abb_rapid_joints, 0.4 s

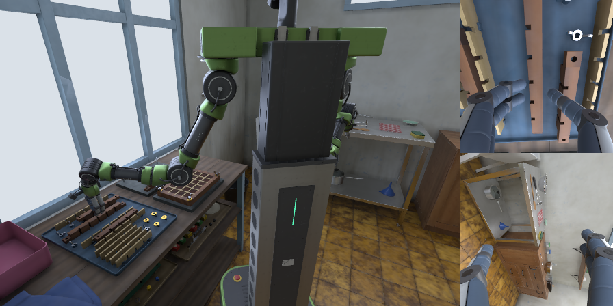R joints 48 2 131 0 -99 0, 432 -608 307, 65 -71 -28, 19 -21 96, 126, tips 0 -75 146, 12 74 147, -12 74 147. L joints 88 21 80 27 -71 137, 152 782 68, 0 0 -100, 69 72 0, 32, tips 0 25 146, 12 -23 147, -12 -24 147. Torso joints 620. Base. Camera -791 317 721, 91 -14 -40, -15 -99 -1
T_ROB_R: MoveAbsJ [48.0,2.4,130.9,0.2,-99.4,-0.1], vmax, fine, tool0;
T_ROB_R: g_MoveTo 126.1;
T_ROB_R: Set_thumb [0.0,-74.9,145.6];
T_ROB_R: Set_index [11.5,73.7,146.7];
T_ROB_R: Set_middle [-11.5,73.7,146.7];
T_ROB_L: MoveAbsJ [87.5,20.6,80.4,26.7,-70.9,136.6], vmax, fine, tool0;
T_ROB_L: g_MoveTo 32.0;
T_ROB_L: Set_thumb [0.0,25.4,145.7];
T_ROB_L: Set_index [11.5,-23.4,146.5];
T_ROB_L: Set_middle [-11.5,-23.9,146.6];
Set_torso [619.8];
Set_base [0.0,0.0,0.0];

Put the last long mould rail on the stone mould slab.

T_ROB_R: Set_index [11.5,73.6,146.8];
T_ROB_R: Set_middle [-11.5,73.6,146.8];
T_ROB_L: MoveAbsJ [87.4,20.4,79.4,23.5,-67.1,142.3], vmax, fine, tool0;
T_ROB_L: g_MoveTo 32.1;
T_ROB_L: Set_thumb [0.0,25.5,145.6];
T_ROB_L: Set_index [11.5,-23.5,146.5];
T_ROB_L: Set_middle [-11.5,-24.0,146.5];
Set_base [0.0,-0.1,0.0];
